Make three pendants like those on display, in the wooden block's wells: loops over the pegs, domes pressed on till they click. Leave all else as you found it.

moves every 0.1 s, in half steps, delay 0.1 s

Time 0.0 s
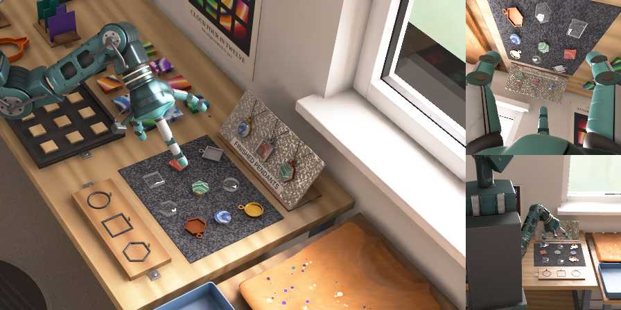C544 R489784553544589508478502597148t500416653i573542653m427542653e404768562

hold
B504500497
B514500488
B528499475
B541499463
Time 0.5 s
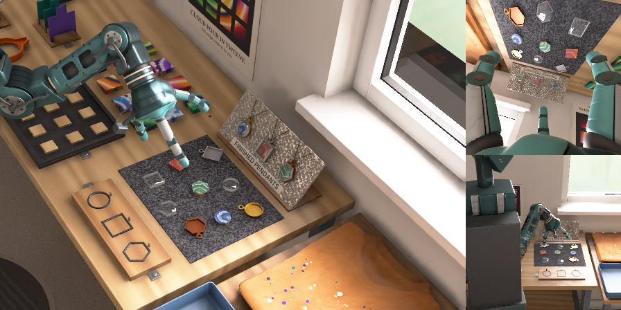C544 R492783552545589507481502598148t500416653i573542653m427542653e409768564

R508506503 B552498455
B559497449
B563497444
B564497445
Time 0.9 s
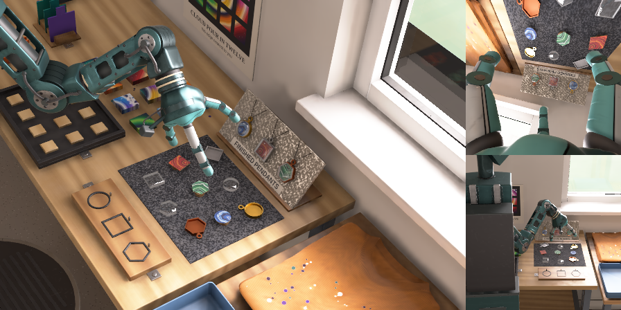C544 R508784547545589501493502600148t500416653i573542653m427542653e423768569

B561497448
B554497452
B545498461
B534499472
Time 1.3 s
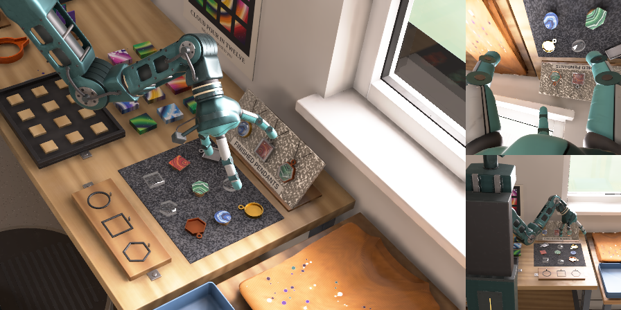C544 R525784539544589495508502600148t500416653i573542653m427542653e444768573

R495496498 B520499484
R496496500
R494496500
hold
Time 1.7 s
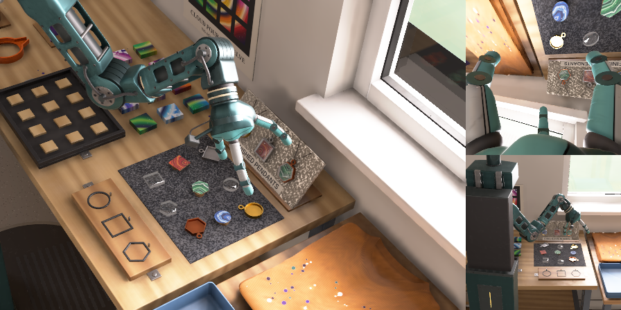C544 R529784537544589493512502599148t500416653i573542653m427542653e453768574

hold
hold
hold
hold
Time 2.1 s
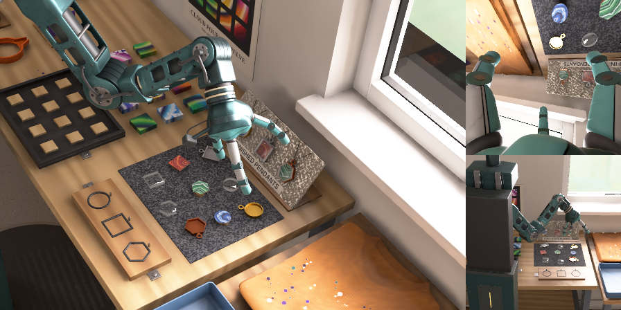C544 R529784537544589493512502599148t500416653i573542653m427542653e453768574

hold
B500500500
R500492500e500492500
R503478501e500478500
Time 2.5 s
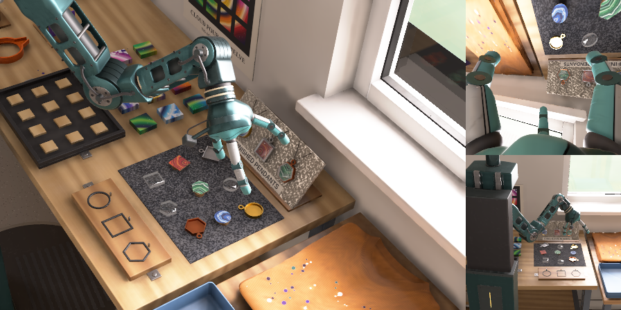C544 R529783536544589493512502599148t500416653i573542653m427542653e453768574

R500462500e500462500
R498450501e502454499
R498444501e504452498
R500450500e504454498
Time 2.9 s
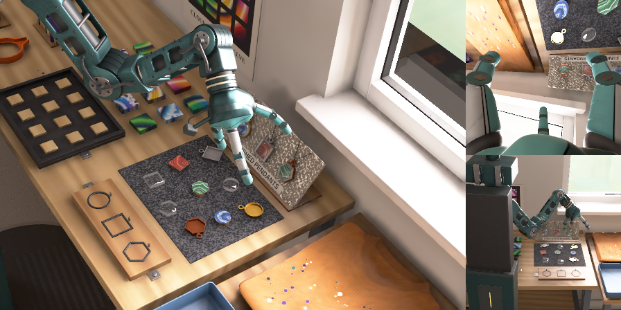C544 R529775536544589493512502599148t500416653i573542653m427542653e453762574

R500456500e500456500
R500468500e496460502
R500482500e494474502
R500496500
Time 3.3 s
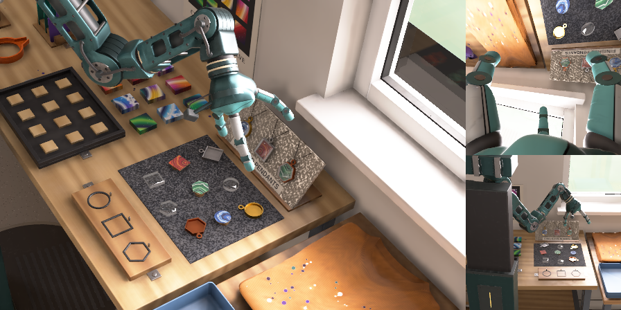C544 R529766536544589493512502599148t500416653i573542653m427542653e453752574

hold
hold
hold
R474516489498506505500t500502500i499499500m501499500
R442534476497518508500t500507500i494497500m506497500
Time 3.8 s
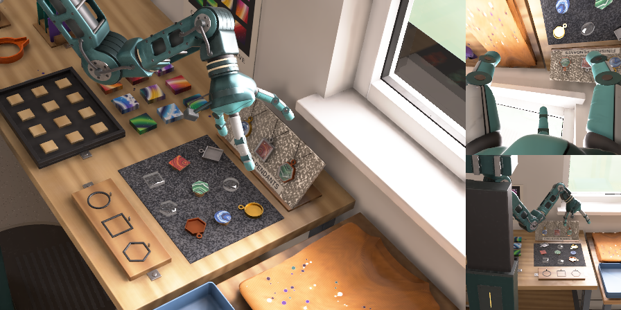C544 R529767536544589493512502599148t500416653i573542653m427542653e452752574

R407548463501538508500t500512500i490494500m510494500
R391558457505556507500t500511500i490494500m510494500
R411600464512566504500t500508500i491495500m509495500
R445642478515564500500t500505500i491495500m509495500
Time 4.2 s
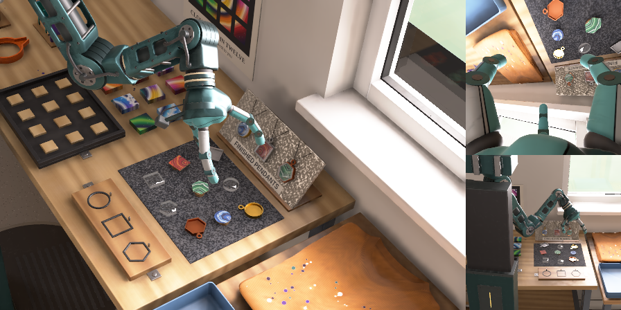C544 R510778528536592482541501591127t500428653i562536653m438536653e441757575

R465668484513546499500t500505500i491495500m509495500
R474658489506526498500t500506500i491495500m509495500
R482600494t500507500i491495500m509495500
R493534499t500508500i490494500m510494500
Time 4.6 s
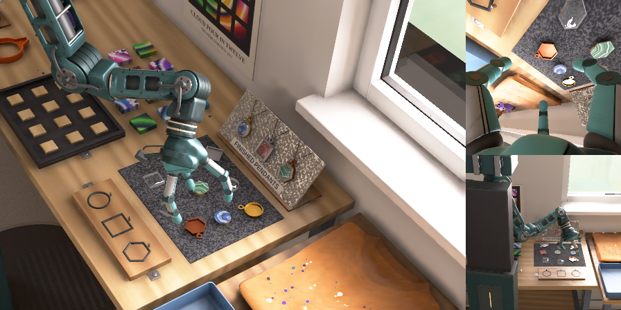C544 R503807525531593480565495576109t500434653i553531653m447531653e435760576

R500500500500500500500t500508500i490494500m510494500
Rt500508500i490494500m510494500
R503500501t500508500i490494500m510494500
Rt500508500i490494500m510494500
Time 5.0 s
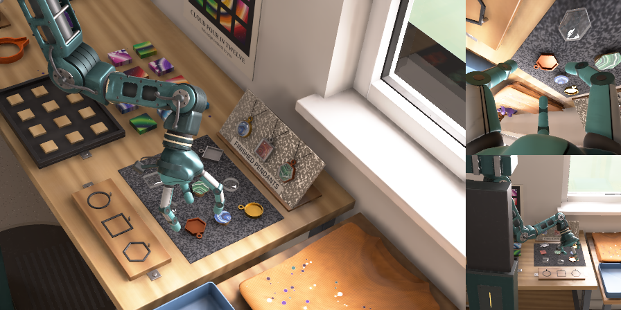C544 R502812525531593479566494575085t500444653i541524653m459524653e435760576

Rt500509500i495497500m505497500
Rt500512500i496498500m504498500
Rt500508500
Rt500508498i487493496m513493496
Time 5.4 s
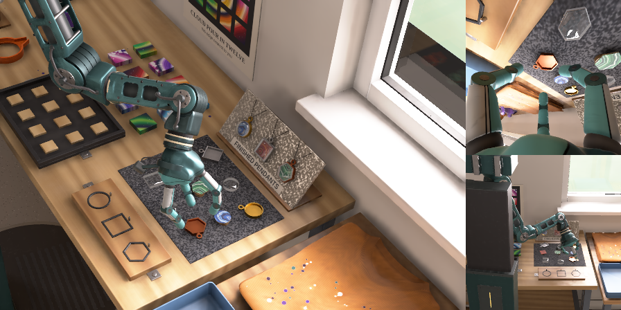C544 R502812525531593480566494575062t500458653i533519653m467519653e435760576

R500500500501500502500t500502500i499500500m501500500
R502508499506500508500t500503500i502501500m498501500
R504518498512500519500
R507528497518498527500
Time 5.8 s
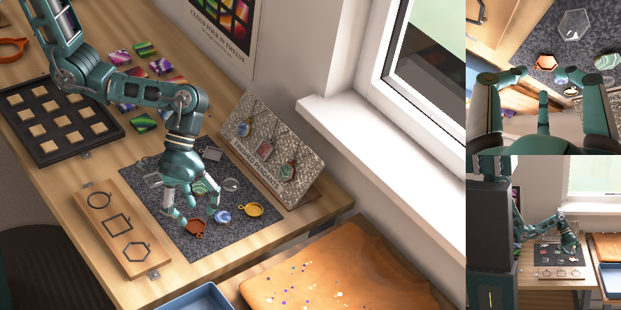C544 R502812525529594481566495575054t500462652i529517652m471517652e436759575

R508536499519498531500
R506538500519500531500
R504534500518500527500
R502524499512500519500
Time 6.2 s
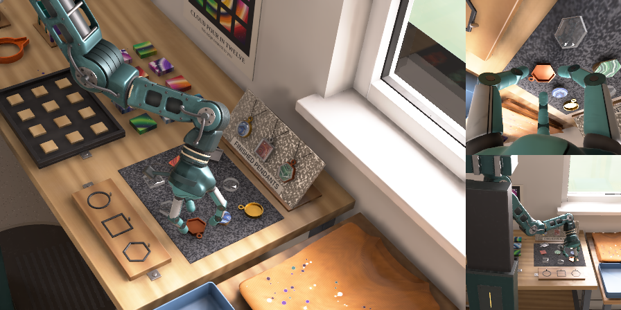C544 R503820525509599494566498575057t500463652i532518652m468518652e450752569

R498518501506500510500
hold
hold
hold
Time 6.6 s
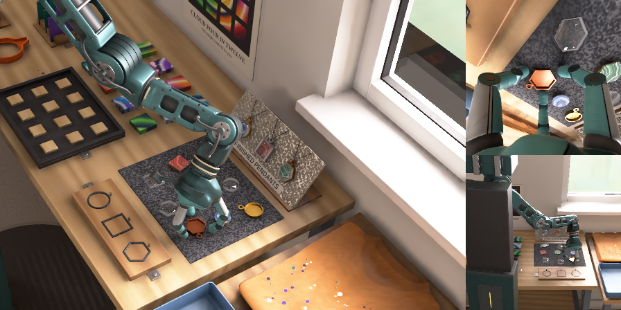C544 R503823525500600500566500575057t500463652i532518652m468518652e457746565

Rt500505500i496498500m504498500
R500504500t500511500i491495500m509495500
Rt500512500i490494500m510494500
Rt500511500i490494500m510494500
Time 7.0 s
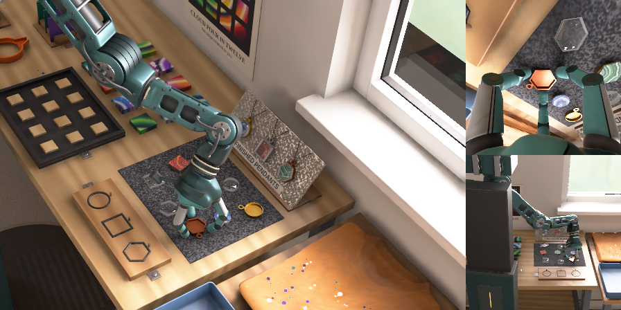C544 R503823525500600500566500575046t500470653i527516652m473516652e457745565

Rt500503499i497498499m503498499
Rt500505497i493496497m506496497
R499506503t500507496i491495495m509495495
Ri491495496m508495496
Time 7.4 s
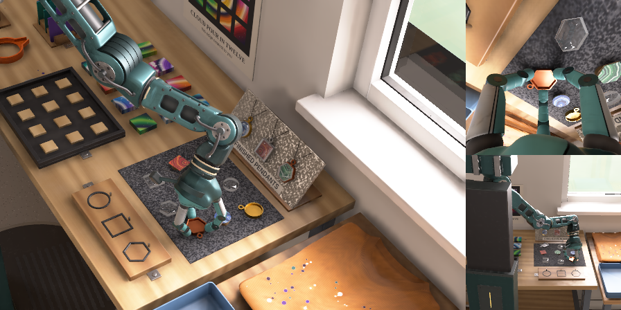C544 R503823525500600500566500575038t500473652i524514652m476514652e458745564

hold
R499500503t500506498
R499494503
R498486501
R501476497498502494500
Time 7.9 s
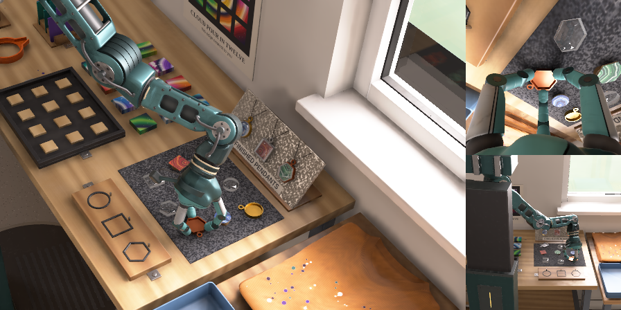C544 R503823526500600500566500575038t500474652i524514652m476514651e457746565

R504464494491510484500
R502456488484530472500
R499456481482558458500
R497464473487580449500
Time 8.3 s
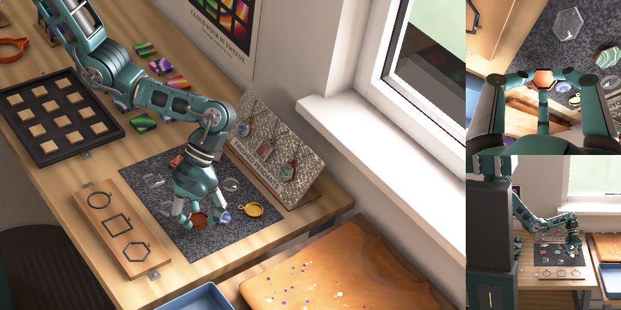C544 R504815523514599491576495565038t500474652i524514652m476514651e451751567

R499474466497594447500
R501482461510600452500
R502492458523604458500
R502496458532606463500
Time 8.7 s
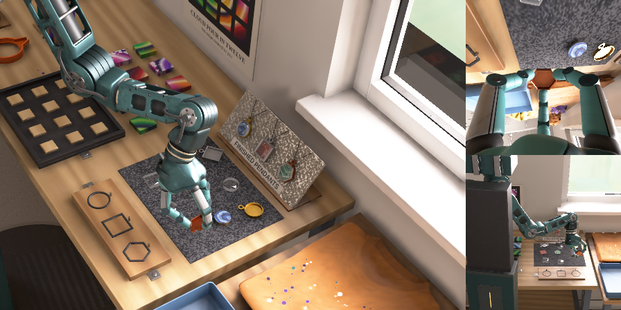C544 R504810516536590474593464504038t500474652i524514652m476514651e443755567

R493498464537604465500
R484496472540602466500
R470498485541600470500
R456498494542600471500
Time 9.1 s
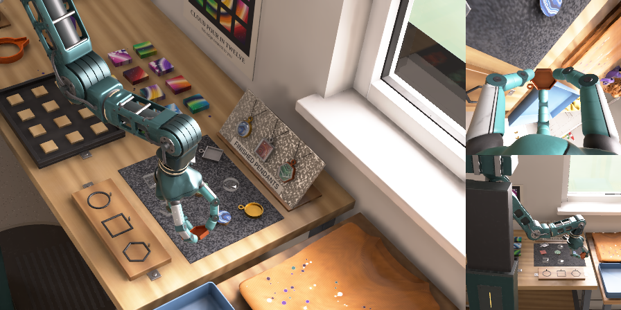C544 R502809509537588469556453432038t500474652i524514652m476514651e442753559

R450500499541600474500
R447500503540600477500
R449500502540600477500
R448500500538602477500
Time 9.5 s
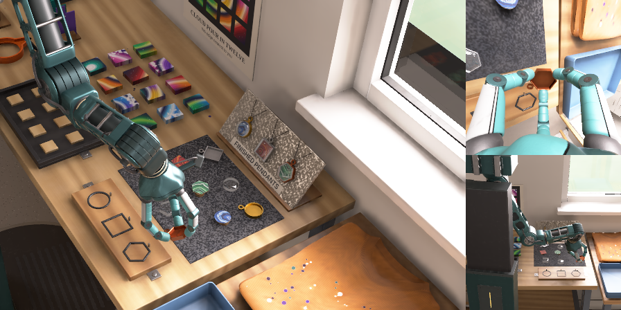C544 R490809509530591471477477405038t500474652i524514652m476514651e428758561

R452500499536602476500
R455500497533604475500
R458500494532606473500
R461502490532608478500
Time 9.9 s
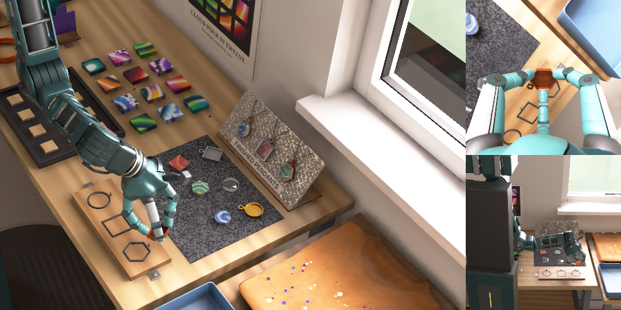C544 R482809508526593473422503438038t500474652i524514652m476514651e420762568

R467504488536608487500
R472512486540602498500
R480522483543594510500
R487528484539576516500
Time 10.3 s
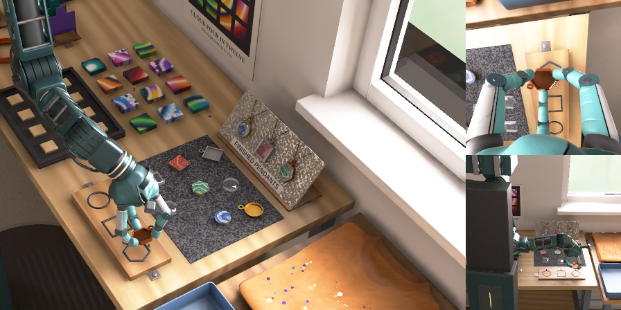C544 R474811506514598483402516511038t500474652i524514652m476514651e415764575

R494524490529548518500
R497518497519524514500
R500508500509508507500
hold
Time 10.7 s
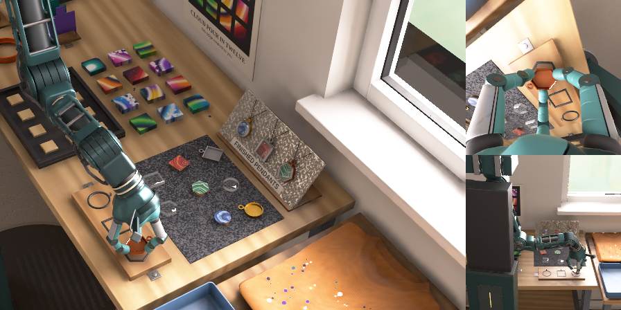C544 R473816504500600500410500543038t500474652i524514652m476514651e421762567

hold
hold
R499502498
R498508496
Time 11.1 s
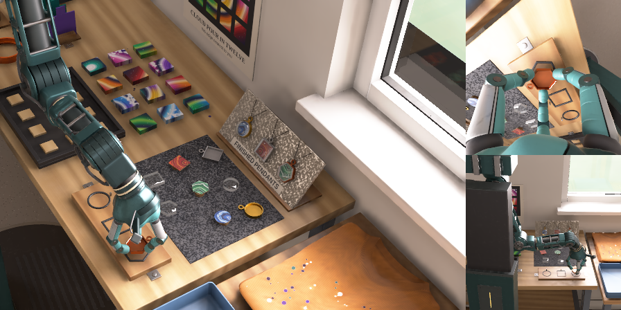C544 R473816504500600500409500542038t500474652i524514652m476514651e421762567

R498510496500502500500
R497512499
R498510501
R500508500
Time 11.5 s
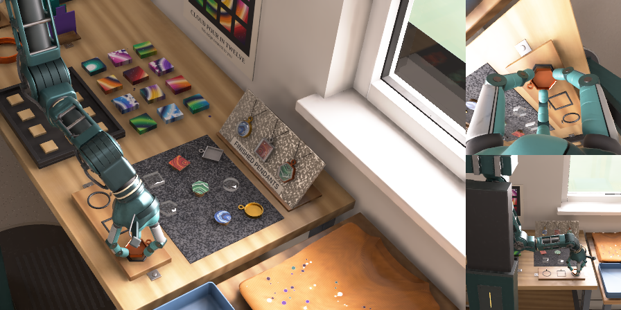C544 R472818504500600500410500543038t500474652i524514652m476514651e421762567

hold
hold
hold
R499502503t500503499i496497499m504498499
Rt500499500i499500500m501500500
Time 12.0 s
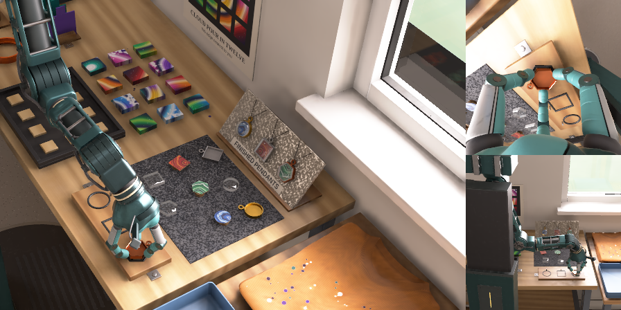C544 R472819504500600500410500543038t500474652i524514652m476514651e421762567

R500502500i501500500m499500500
R500498500t500498500i501501500m499501500
R500490500t500498500i502501500m498501500
R500480500t500497500i502501500m498501500
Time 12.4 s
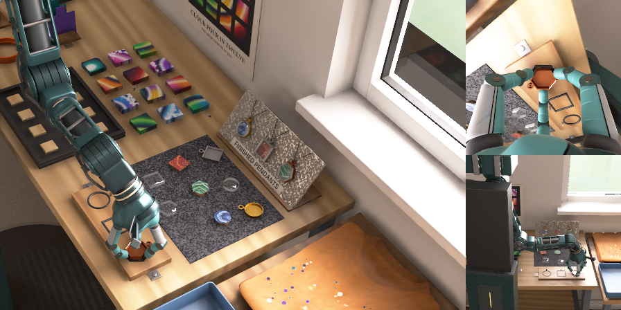C544 R472819504500600500410500543041t500471652i525514652m475515652e421762567

R500474500t500495500i504502500m496502500
R500472500i504502500
R500482500t500497500m497502500
hold
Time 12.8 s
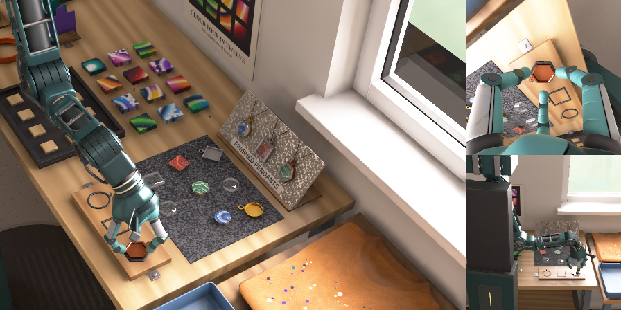C544 R472814504500600500410500543051t500466652i529517652m471517652e421762567

hold
hold
R504492509491498495500t500501500i498499500m501499500
R512486523483492485500t500504499i494496498m506497499
R529482553473482477500t500501500i498499500m501499500
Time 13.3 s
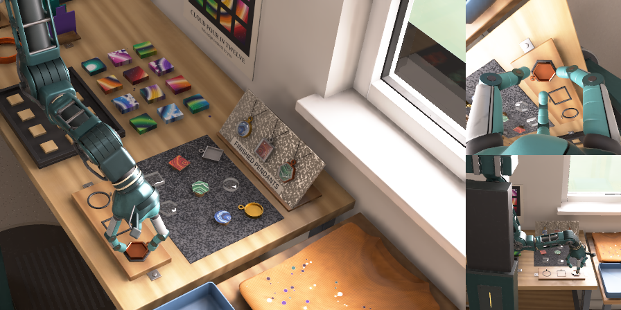C544 R474812506505600494409506541049t500467652i528516652m471517652e418763571

R547480582469474472500t500504500i495497499m505497499
R564486610474464474500t500499501i503502501m498501501
R573494623482458477500
R579500625492456486500
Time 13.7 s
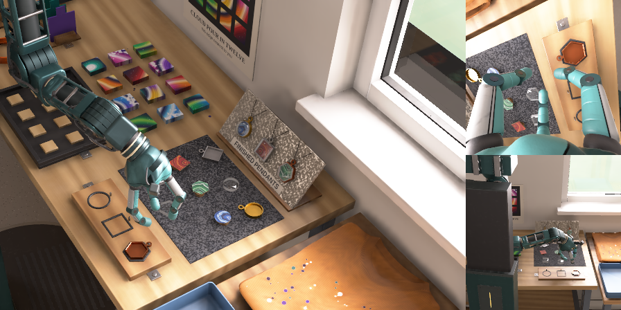C544 R484809523523595480406527519045t500469652i526515652m473515652e411765584

R580502623500456494500
R575506612501458497500t500499500
R564510595502466499500
R542512565500478500500
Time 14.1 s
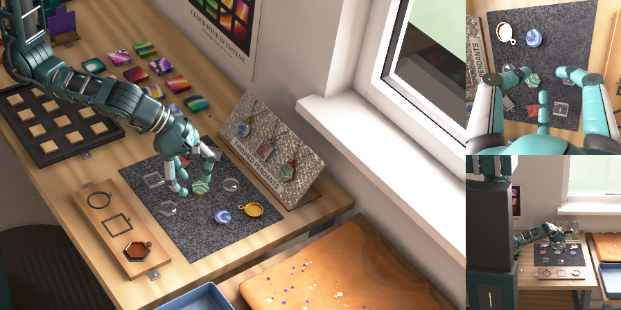C544 R502810549533594487406531488050t500467653i529517652m472516652e409765587

R522512536500488500500
R508508514
hold
hold
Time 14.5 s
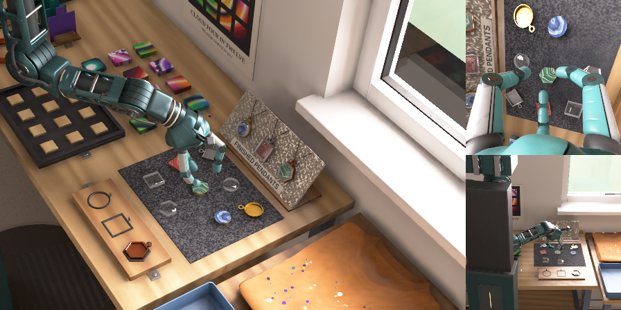C544 R505812554533594488407531483050t500467653i529517652m471516652e410765586

R499500498500498500500
hold
hold
R502508499504502509500
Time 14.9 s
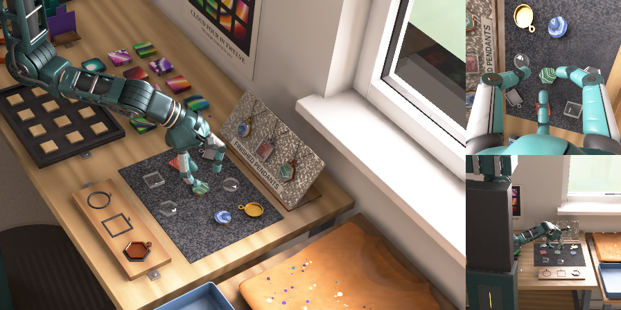C544 R505812554533594489407531482050t500467653i529517652m471516652e410765586

R504518498509502520500
R506530498511500530500
R506538498510500535500
R504538498512500534500
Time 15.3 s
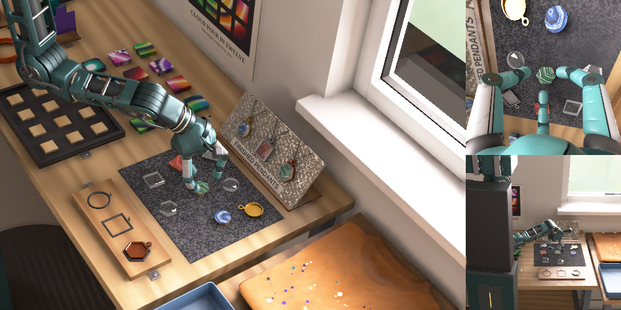C544 R505816554518598494403517484050t500467653i529517652m471516653e416765583

R502532499511500530500
R502524499506500519500
R500516500
R498508501501500502500
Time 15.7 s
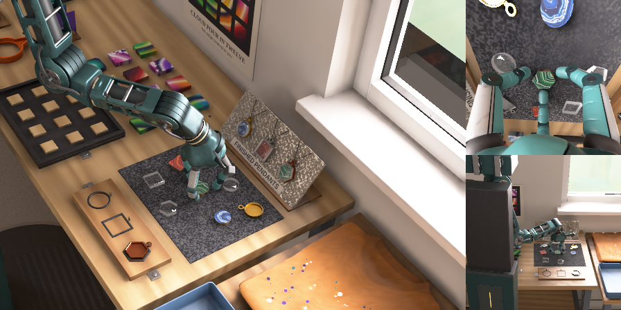C544 R505823553500600500401500484050t500467653i529517652m471516653e427763578

hold
hold
Rt500503500i498499500m502499500
Rt500508500i493496500m507496500
Rt500512500i490494500m510494500
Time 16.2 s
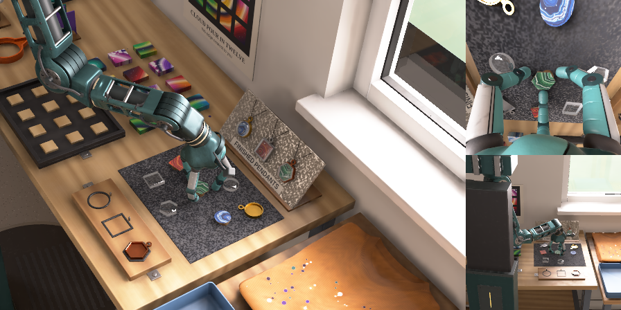C544 R505823554500600500401500484048t500468652i528516652m472516652e427762578

Rt500512500i490494500m510494500
Rt500502499i498499499m503498499
Rt500503498i494497497m506497497
Rt500503497i493496496m506496496
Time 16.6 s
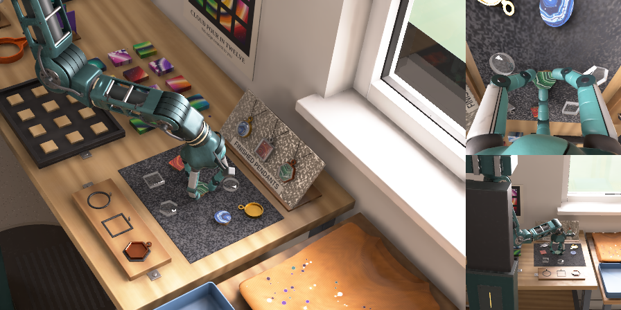C544 R505823553500600500401500485033t500476653i523513653m478513653e427762578

Rt500503498i495497497m504498497
R501496502t500502499i496498499m503499499
R501488502
R500480500
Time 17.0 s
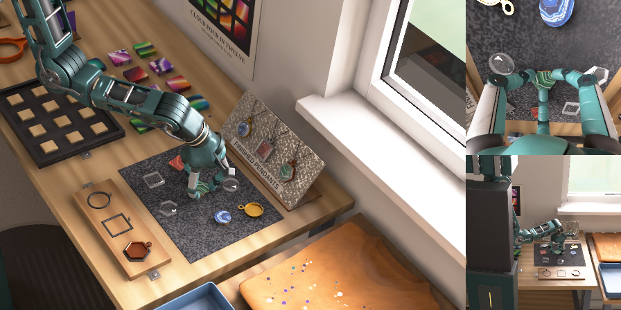C544 R505823554500600500401500484034t500476652i523513652m478513652e427762578

R494468492496502491500i496498498
R485456480493508479500
R465454454489516468500
R446458423485526463500
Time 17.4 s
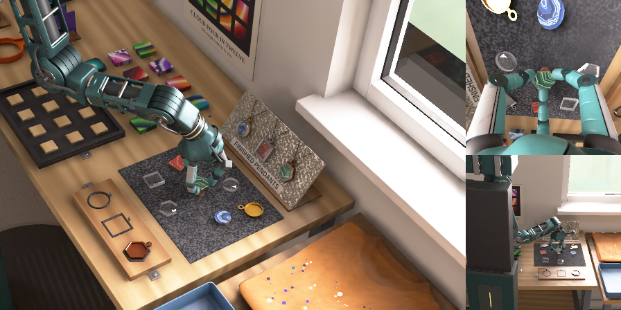C544 R504817552507600498401506487034t500476652i522513652m478513652e423764580

R428468396483536466500t500503499m505497498
R422476381485540476500i495497498
R421488375496542495500t500504498m506497497
R425500373508542514500m505497498
